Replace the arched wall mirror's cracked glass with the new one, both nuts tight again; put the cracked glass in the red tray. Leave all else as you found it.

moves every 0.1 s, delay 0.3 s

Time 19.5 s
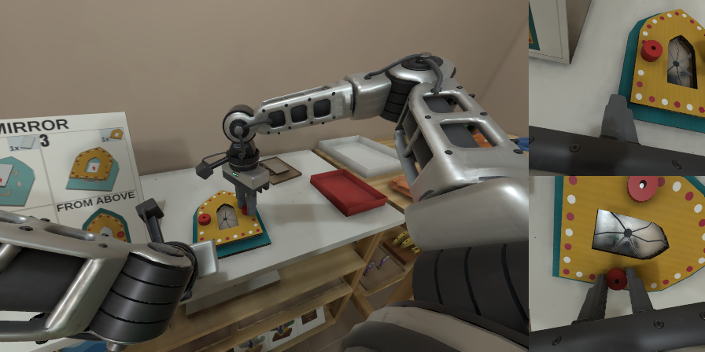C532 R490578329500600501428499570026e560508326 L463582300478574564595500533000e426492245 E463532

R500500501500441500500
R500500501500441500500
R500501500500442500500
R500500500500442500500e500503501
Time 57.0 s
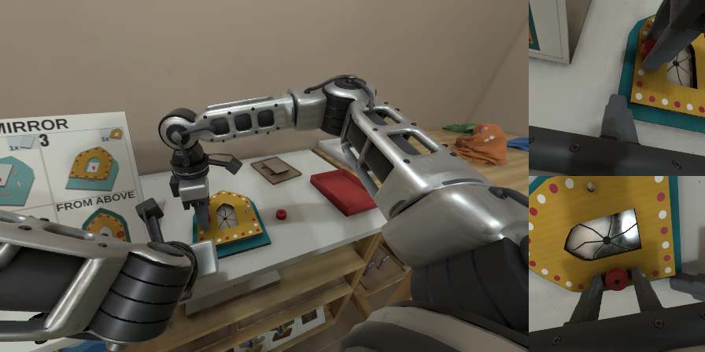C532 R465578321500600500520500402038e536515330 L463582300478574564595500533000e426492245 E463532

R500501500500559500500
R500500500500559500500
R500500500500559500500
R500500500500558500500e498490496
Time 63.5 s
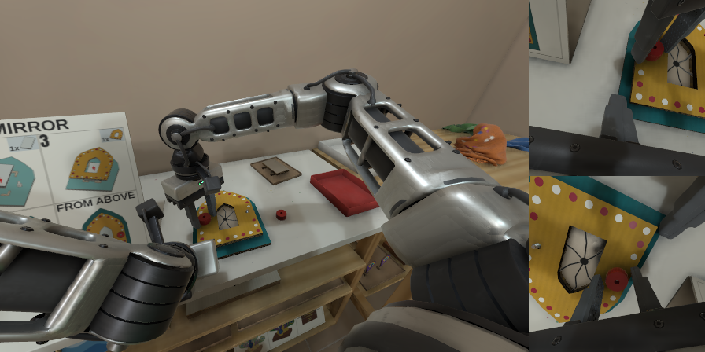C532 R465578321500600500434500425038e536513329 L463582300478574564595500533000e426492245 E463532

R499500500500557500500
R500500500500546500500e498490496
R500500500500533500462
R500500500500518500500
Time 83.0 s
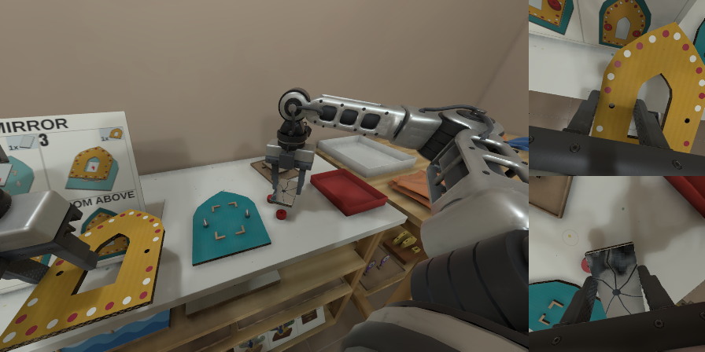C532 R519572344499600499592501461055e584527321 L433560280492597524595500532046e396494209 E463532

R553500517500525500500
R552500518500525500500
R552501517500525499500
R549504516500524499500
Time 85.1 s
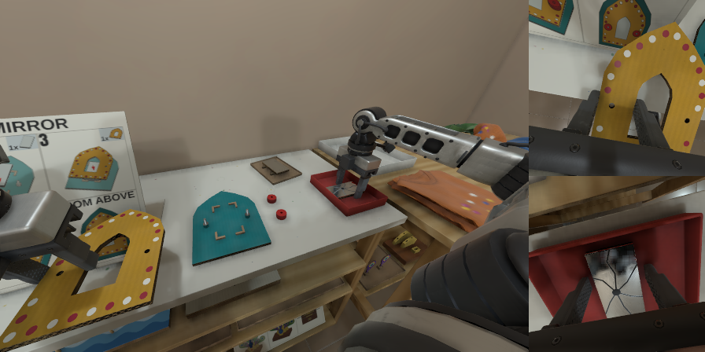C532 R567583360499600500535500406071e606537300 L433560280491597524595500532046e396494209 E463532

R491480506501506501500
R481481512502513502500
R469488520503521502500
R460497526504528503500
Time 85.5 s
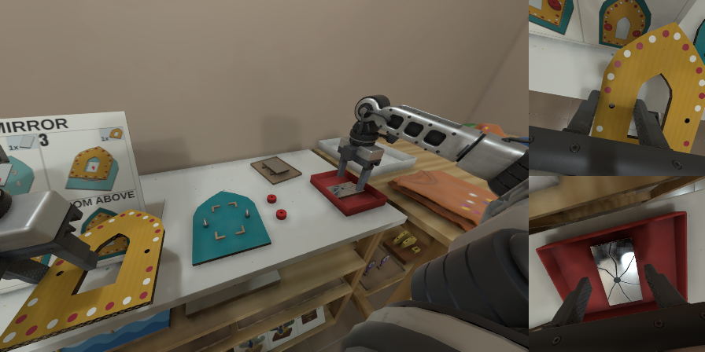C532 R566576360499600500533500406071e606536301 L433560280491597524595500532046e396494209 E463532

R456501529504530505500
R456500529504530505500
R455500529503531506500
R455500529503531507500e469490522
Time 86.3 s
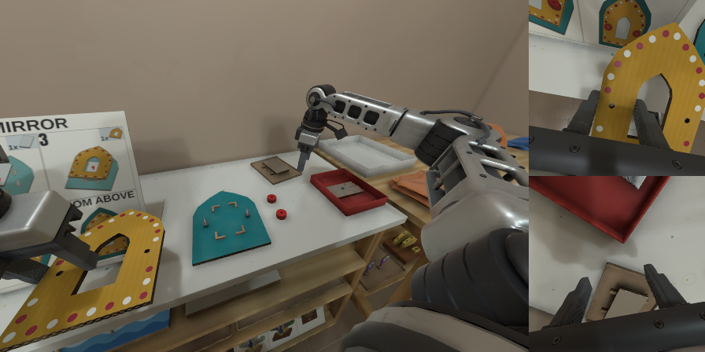C532 R532571382491599513453507412071e585530320 L433560280491597524595500532046e396494209 E463532

R469501520502522506500
R478500514502515504500
R489500508501507503500
R497500503501502501500
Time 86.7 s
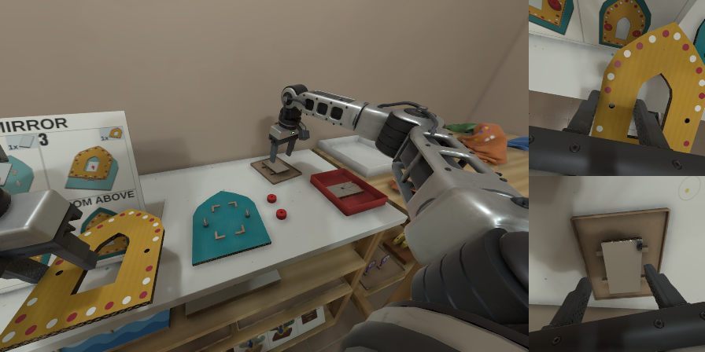C532 R513572394487597520421502439071e569527328 L433559280491597524595500532046e396494209 E463532

hold
R501500500500500500500
hold
hold
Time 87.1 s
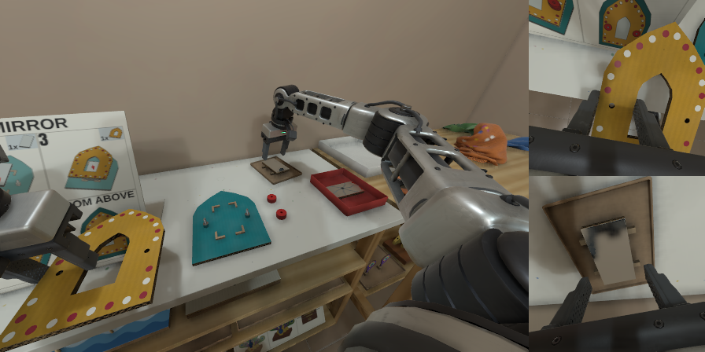C532 R509572396486597522415500448071e563527330 L433559280491597524595500532046e396494209 E463532

R500506500
R500512501
R501515501
R501516501
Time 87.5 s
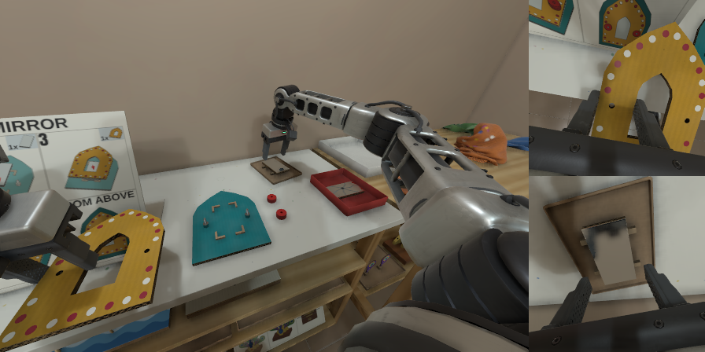C532 R509572396486597522415500448071e564527330 L433559280491597524595500532046e396494209 E463532

R500515500
R500512500
R500507500
hold
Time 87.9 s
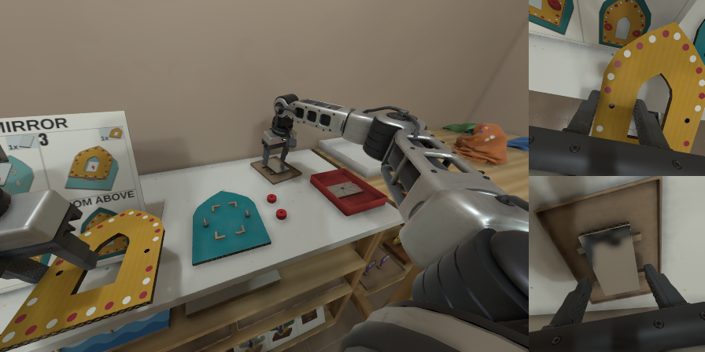C532 R510578397486597522415500448071e564530330 L433559280491597524595500532046e396494209 E463532

hold
R500499500500500500460
R500500500500500500460
R500500500500500500460
R500500500500500500490
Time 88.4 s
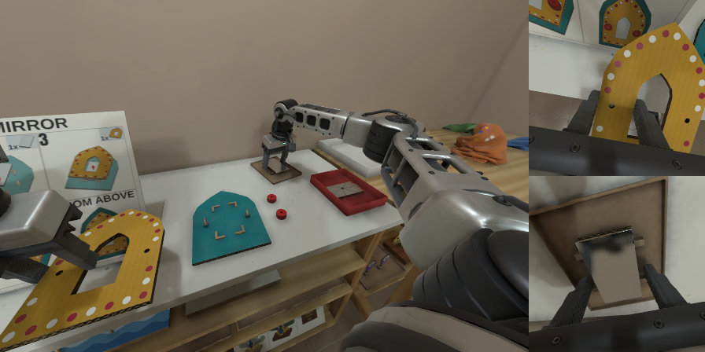C532 R510581397486597522415500447071e564531330 L433559280491597524595500532046e396494209 E463532

R500500500500500500490
R500500500500500500490
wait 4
R500491500
R499481499
R495475492
R491477481500501500500
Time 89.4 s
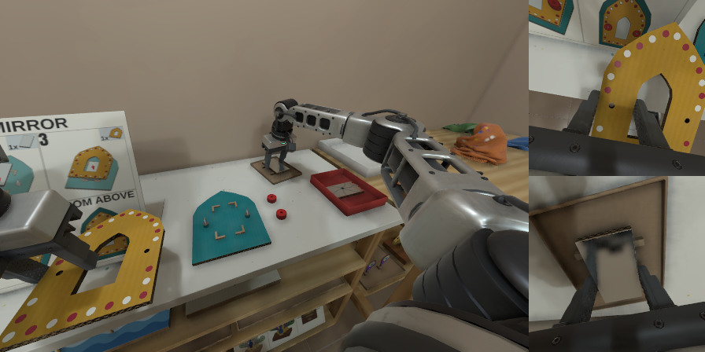C532 R510581397486597522415500447055e564531330 L433559280491597524595500532046e396494209 E463532

R484486467500503500500
R478495455500505500500
R475500450499505500500e507495497
R474500449499505500500
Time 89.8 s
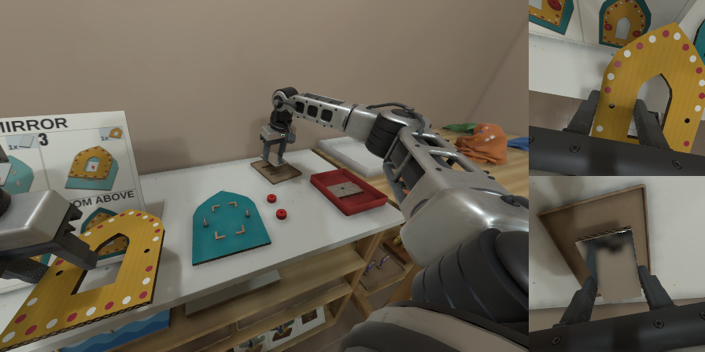C532 R507572393486596522415500448055e565528329 L433559280491597524595500532046e396494209 E463532

R474500449499505500500
R474501449499505500500
R474501449499505500500
R474500449500505500500
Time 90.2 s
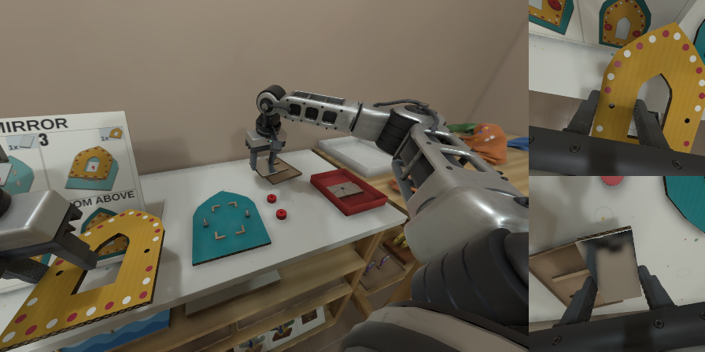C532 R497570372488596524411500455055e568526328 L433559280491597524595500532046e396494209 E463532

R474500449500505500500
R475501451499505500500e474490504
R479507458499504500500
R484514467499503500500
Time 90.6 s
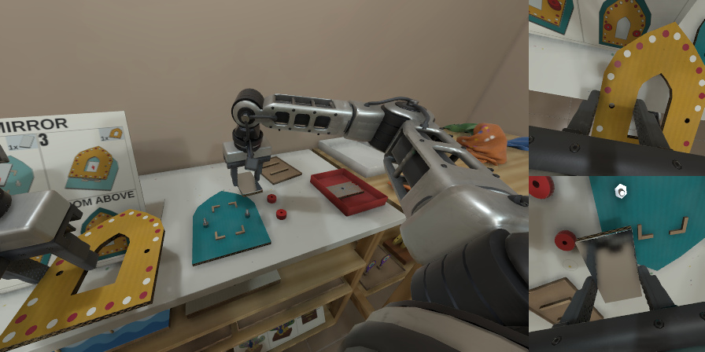C532 R486571349490596525408500462055e563524330 L433560280491597524595500532046e396494209 E463532

R491519482
R497519494
R500512499
R500504500
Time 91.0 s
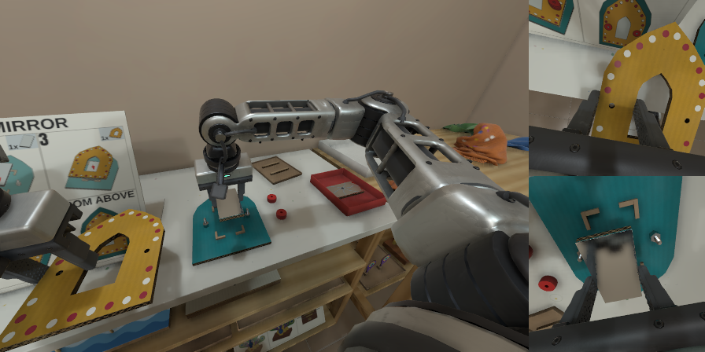C532 R477574331492596525405500467055e552522331 L433559280491597524595500532046e396494209 E463532

hold
hold
R500501500
hold
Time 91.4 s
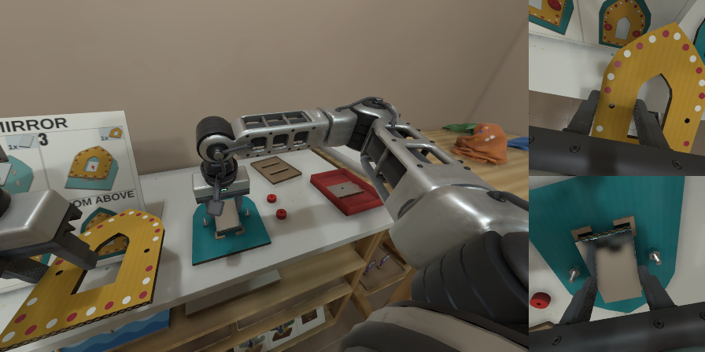C532 R476579329492597524405500468055e551524332 L433559280491597524595500532046e396494209 E463532

R501501500
hold
hold
hold
R500503500
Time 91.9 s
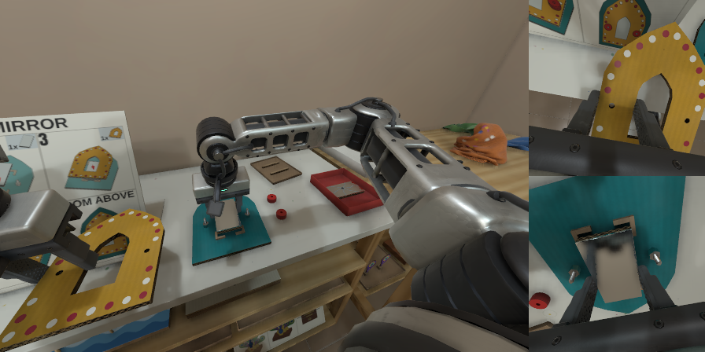C532 R476579329492597524405500468055e551525332 L433559280491597524595500532046e396494209 E463532

R500506500
R500506500
R500504500
R500502500
R500501500
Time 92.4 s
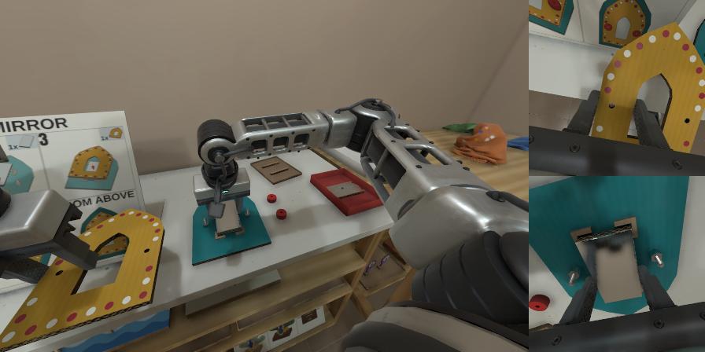C532 R476581329492597524405500468055e551525332 L433559280491597524595500532046e396494209 E463532

hold
hold
R500500500501500500511
hold
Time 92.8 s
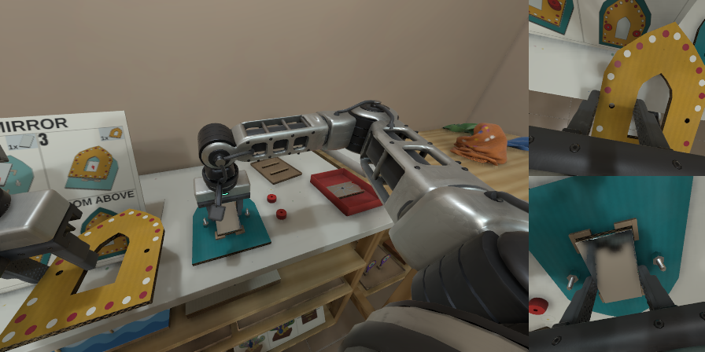C532 R476582329492597524405500468055e551526332 L433559280491597524595500532046e396494209 E463532

R500500500500500500500
hold
R500499500
R500494500
R500488500
R500484500
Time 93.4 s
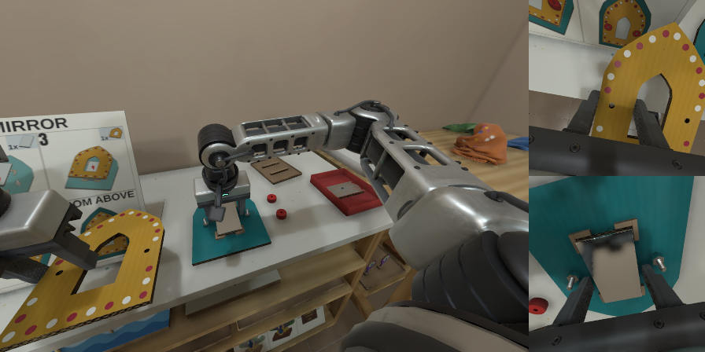C532 R476582329492596525405500468066e551526332 L433559280491597524595500532046e396494209 E463532

R500481500 L502500500
R503480502500495498500 L509501502
R508482504499488496494 L519503506
R516489510498474493500 L533505510
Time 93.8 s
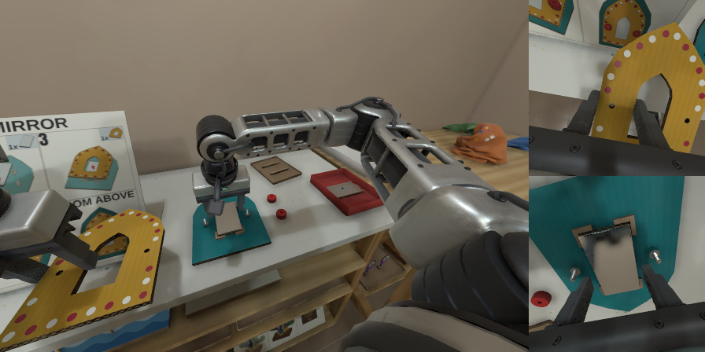C532 R476577329492596525405500468066e551524332 L433559280491597524595500532046e396494209 E463532

R524497516497461490495 L544507513e525489535
R529500518496455489500 L548508518e531490539
R529500518496453490496 L545508523e532495540
R528501518495452491500 L538509532e531503540
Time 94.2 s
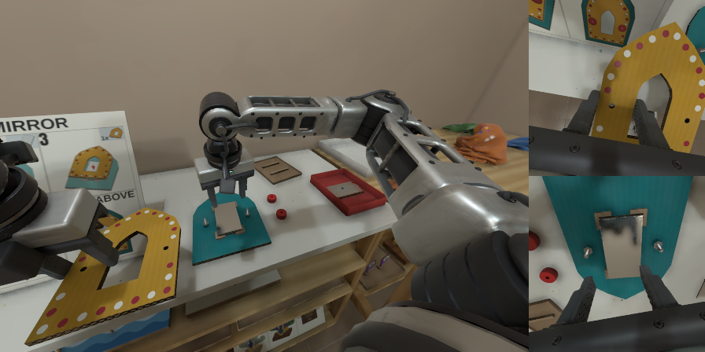C532 R480570331493597522415505448060e555522331 L442561282491597524595500533046e400492216 E463532

R528501518495452492495 L529509541e529509538
R528501518495453494500 L518509547
R527500517495454495500 L508508550501501500500
R523500514495461497500 L502508551
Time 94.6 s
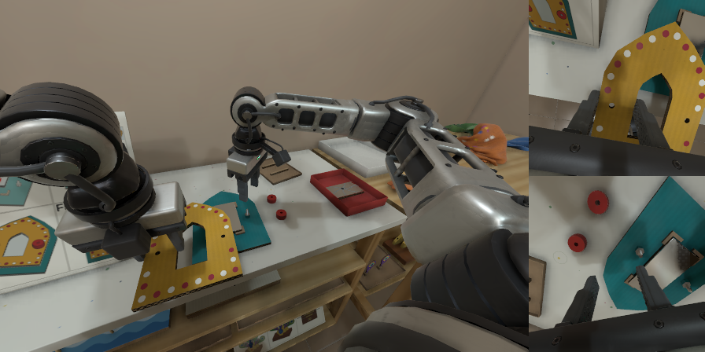C532 R492570340496599511469509405051e566525329 L461565293491597524595501533046e414490234 E463532

R517500510496471498500 L500508547
R509500505498485499500 L499512531
R503500502500495499497 L498516514
R500499500501499500497 L498511504
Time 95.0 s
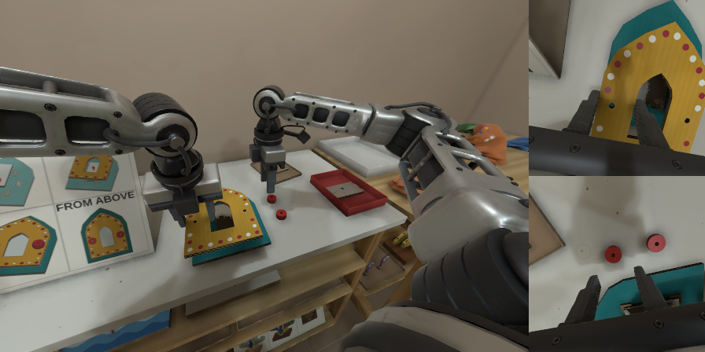C532 R504571347499600501535502406046e573527326 L466569314492597524595500532046e425499248 E463532

hold
R500500500
hold
hold
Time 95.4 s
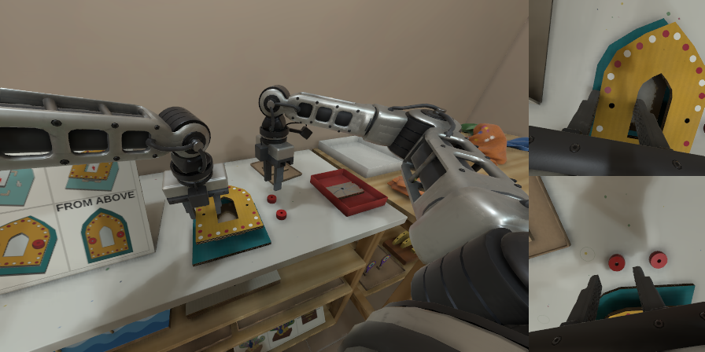C532 R506571348499600500548500412043e574528326 L466574323491597525595500532046e428505254 E463532

hold
L499502501
L499504501
L500506500
L500507500
L500508500
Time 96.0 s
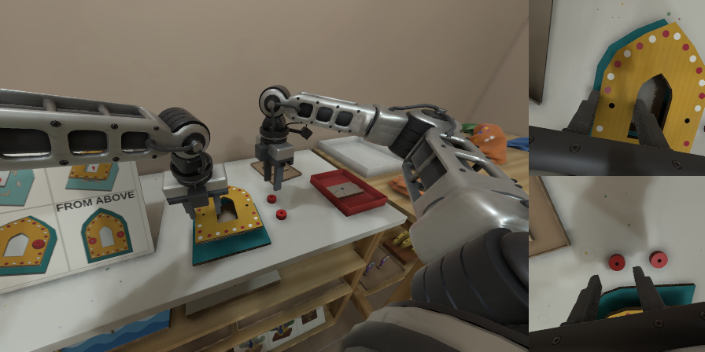C532 R506571348499600500548501412043e574528326 L466574323491597525595500532046e428505254 E463532

L500509500
L500508500
L500505500
hold
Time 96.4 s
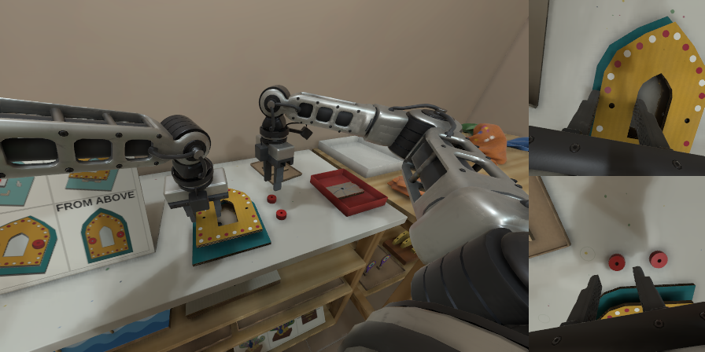C532 R506571348499600500548500412043e574528326 L466577323491597525595500532046e428506254 E463532

hold
hold
R500506500
R500513500500500499500 L500500500
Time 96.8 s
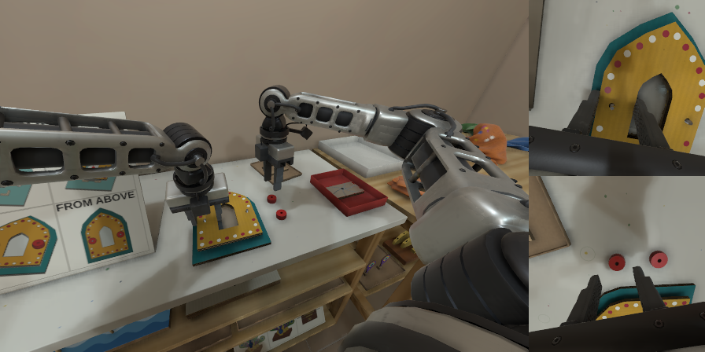C532 R506571348499600500548500412043e574528326 L466580323491597525595500532046e428507255 E463532

R500517500
R499518500
R500517500e500502500
R500516500e500501500
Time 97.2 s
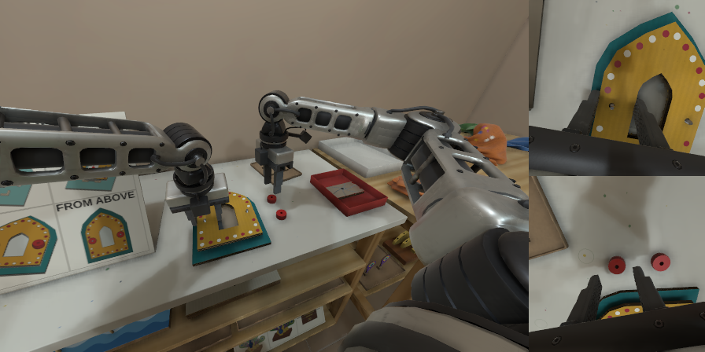C532 R506574348500600500548500412043e574529326 L466580323491597525595500532046e428507255 E463532

R500515500
R501513500
R500507500
hold
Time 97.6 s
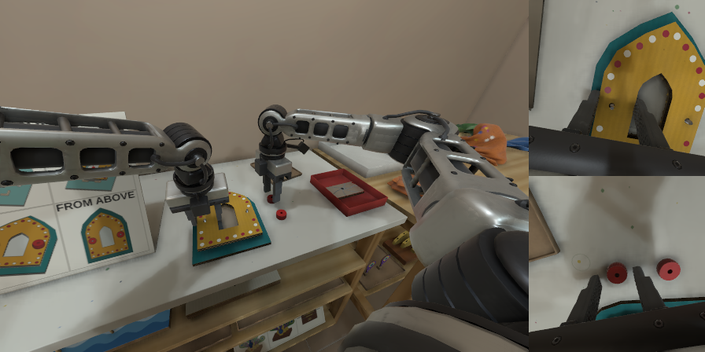C532 R506582348500600500548500412043e575530326 L466580323491597525595500532046e428507255 E463532

hold
R500500500500500500460
R500500500500500500460
R500500500500500500466
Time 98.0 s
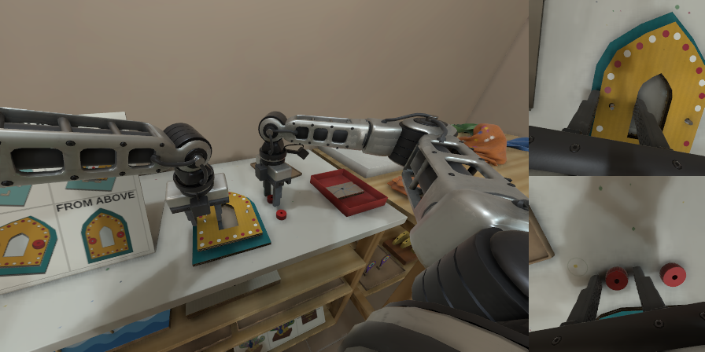C532 R506585348500600500548500412043e575531326 L466580323491597525595500532046e428507255 E463532

hold
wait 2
L500500500500500500516
hold
hold
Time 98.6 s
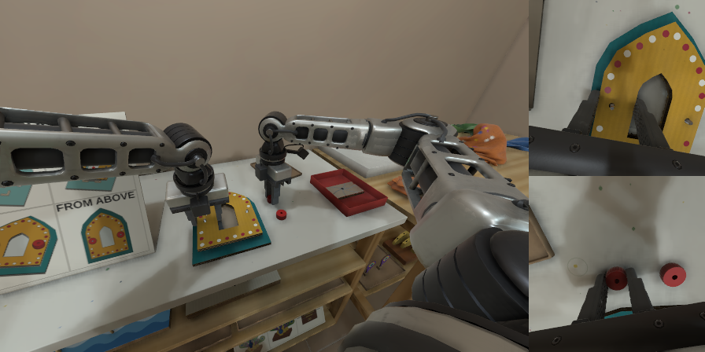C532 R506585348500600500548500412026e575531326 L466580323491597525595500532046e428507255 E463532

hold
L500497500
L500490500
R500495500 L500485499
R500486500 L500483498501499500497
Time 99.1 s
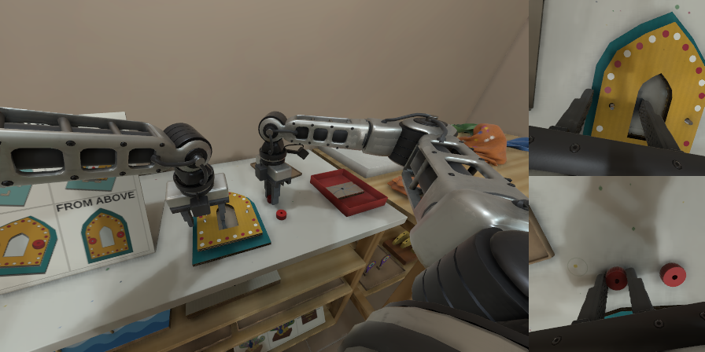C532 R506585348500600500548500412026e575531326 L466580323491597525595500532062e428507255 E463532

R497477499500496500500 L498486491506499502479e497481488
R493470496500489500500 L497491479513500504500
R486474490500477500500 L496495470517500506481
R478486486500464500500 L495496468517500506500
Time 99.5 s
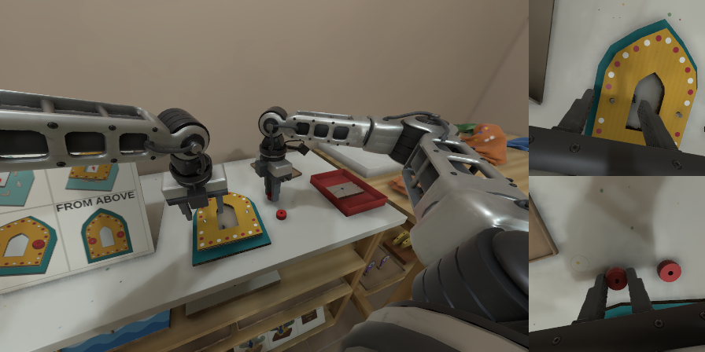C532 R506581348500600500548500412026e575530326 L466573322491596526595500533044e428505253 E463532

R473496483500456499500e478492507 L495498468517500506484
R472499482500454500500 L496499468517500506500
R472499482500454500500 L498502474514500504495
R473501482499455500500 L499509486508500502500
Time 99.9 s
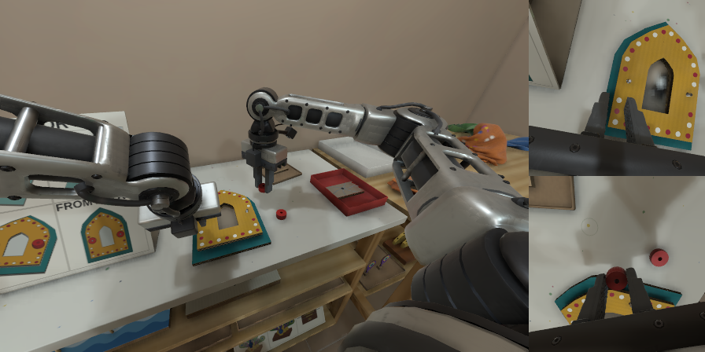C532 R499572343500600500580500440026e570527328 L464571310483585549595501532007e425491243 E463532

R472501482499455500500 L499512495
R472500482500454500500
R472500482500454501500
R472500482500454501500e473498502 L500500500500500500500
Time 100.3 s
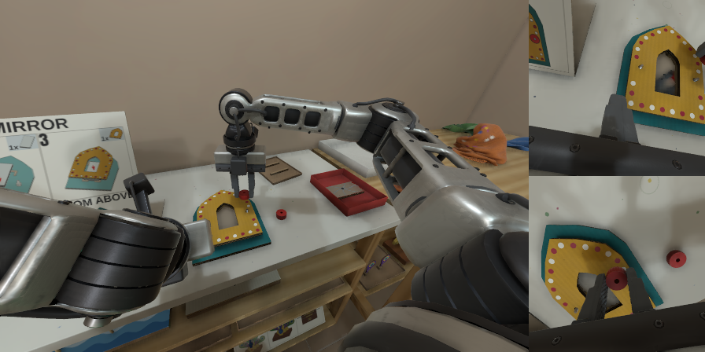C532 R486571335500600500600500506026e559526331 L463573301479574563595500532000e427485238 E463532

R472500483500454500500e473498501
R473500483500454500500e470497499
R477503485500462500500e477502499
R484506490500474501500e483503499
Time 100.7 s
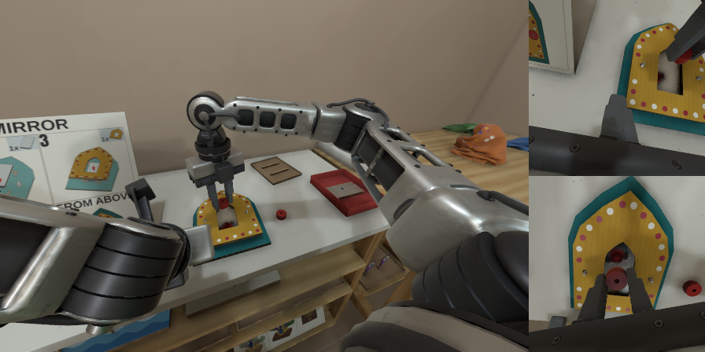C532 R474572327500600500572500569026e547526332 L463574300479574563595500532000e427486239 E463532

R492507494500485501500
R497504498
R499501500500499500500
R500500500
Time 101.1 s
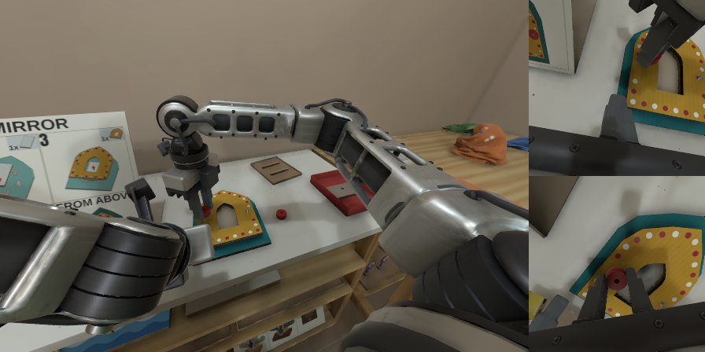C532 R465573322500600500530500595026e537526332 L463574300479574563595500532000e427485239 E463532

hold
R501501500500496500500 L500504500
R501504500500489500500 L500511500
R501504500500488500500 L500516501
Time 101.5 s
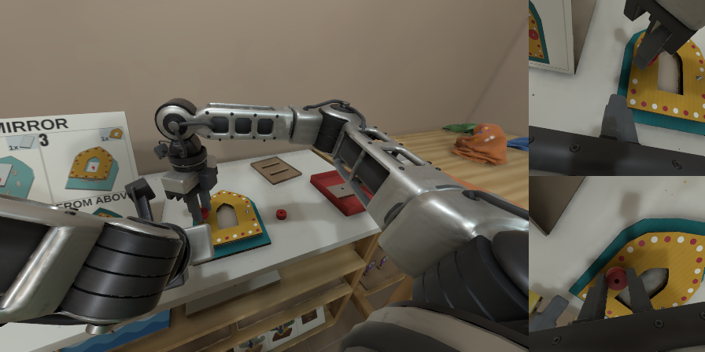C532 R465574321500600500527500596026e536526332 L463574300479574563595500532000e427485239 E463532

R500502500500493500500 L500516501
L500513500
L500509499
L500506499
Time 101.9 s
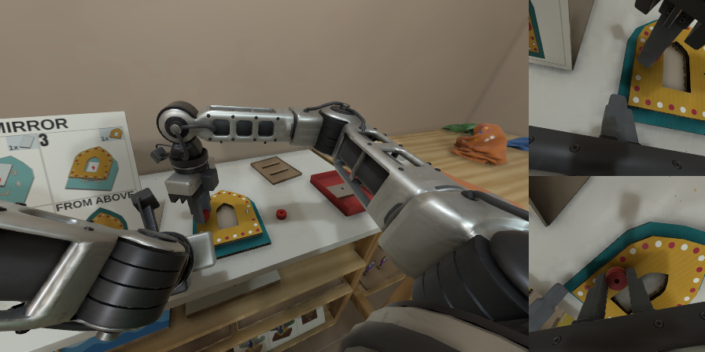C532 R465575321500600500514500599026e536527332 L463579301479574563595500532000e428488242 E463532

hold
hold
R500503500
R500504500
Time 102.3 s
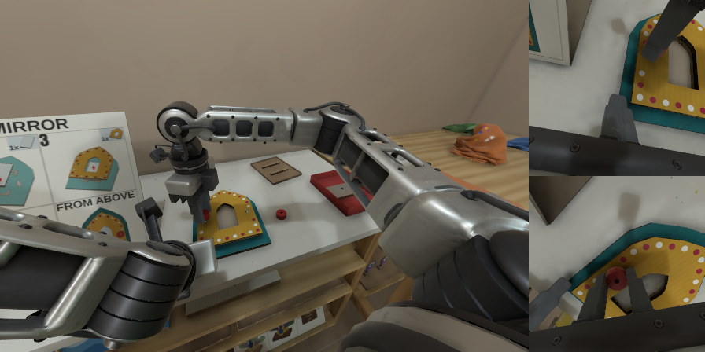C532 R465575321500600500513500599026e536527332 L463582301478574564595500532000e428491244 E463532

R500505500
R500504501
R500504501
hold
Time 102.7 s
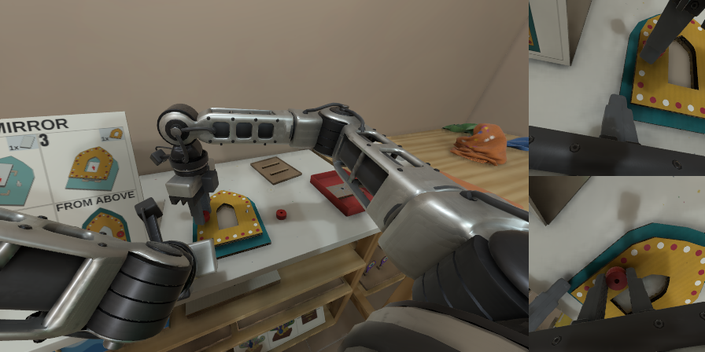C532 R465576321500600500513500599026e536528332 L463582301478574564595500532000e428491244 E463532

hold
hold
R500501500500525500500
R500501501500550500500
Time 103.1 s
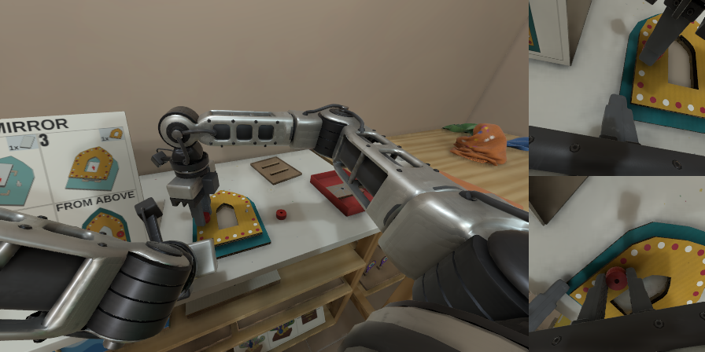C532 R465577321500600500513500599026e536528332 L463582301478574564595500532000e428491244 E463532

R500501501500558500500
R500501501500558500500
R500501501500559500500e499494499
R500501501500559500500
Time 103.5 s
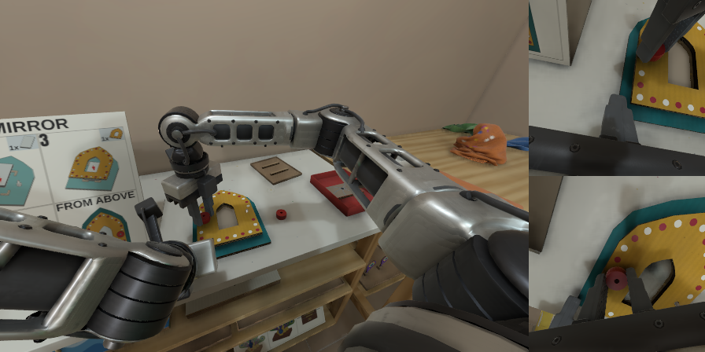C532 R465577321500600500558500582026e536528332 L463582301478574564595500532000e428491244 E463532

R500501501500559500500
R500501501500559500500
R500501501500559500500
R500501501500559500500
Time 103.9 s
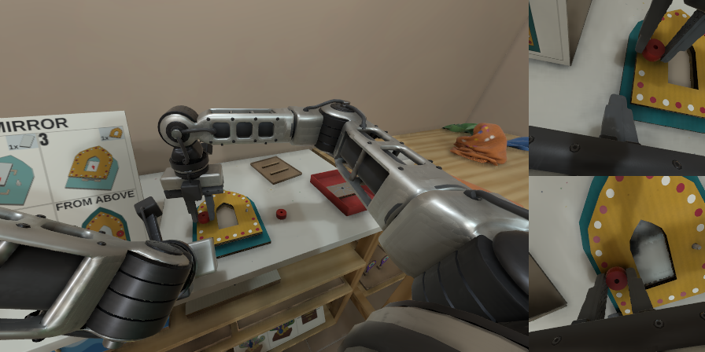C532 R465577321500600500600500506026e536526332 L463581301478574564595500532000e428490244 E463532

R500501501500559500500e503495500
R500501500500558500500
R500501500500558500500
R500501500500559501500
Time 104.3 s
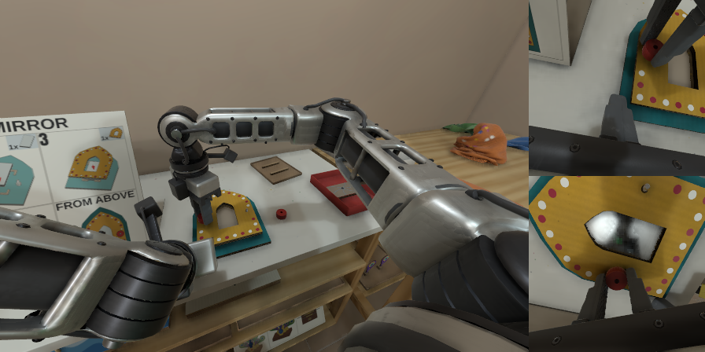C532 R465577321500600500567500426026e536525332 L463581301478574564595500532000e428490244 E463532

R500501500500559501500e502494499
R500501500500559500500
R500501500499559500500
R500501500499559501500
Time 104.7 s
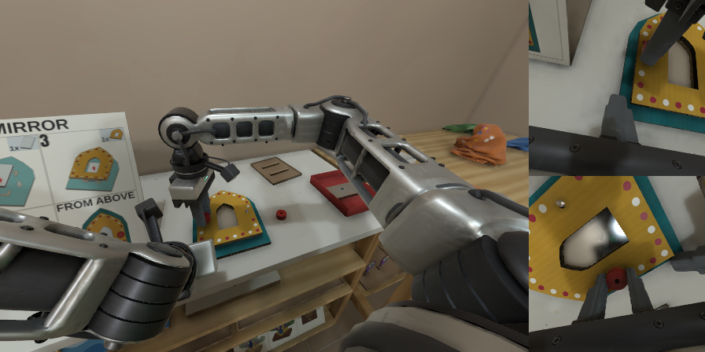C532 R465577321499600500485500401026e537524332 L463582301478574564595500532000e428491244 E463532

R500501500500558500500
R500501500500558500500e501494499
R500501500500559501500
R500501500500559500500
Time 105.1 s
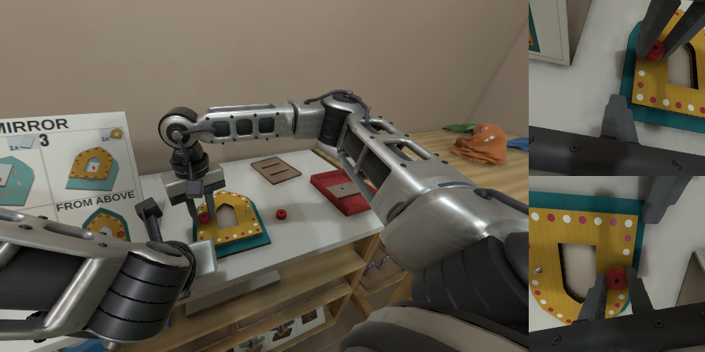C532 R465577321500600501413500450026e537522331 L463582301478574564595500532000e428491244 E463532

R500501500500559500500e500492498
R500501500500557501500
R500501500500546501500
R500501500500533501512
